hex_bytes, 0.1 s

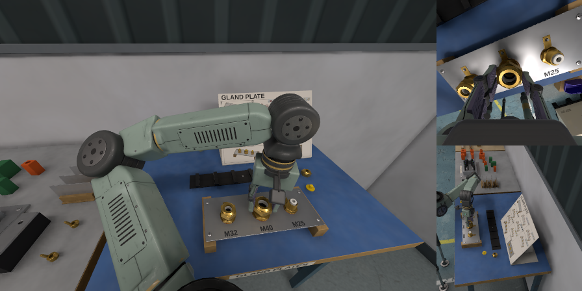R 121 352 226, 0 100 0, 97 0 -24, 47. Base. Camera 1323, 0 58 81, 100 0 0

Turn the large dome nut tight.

800800800800804A96A8E800800800
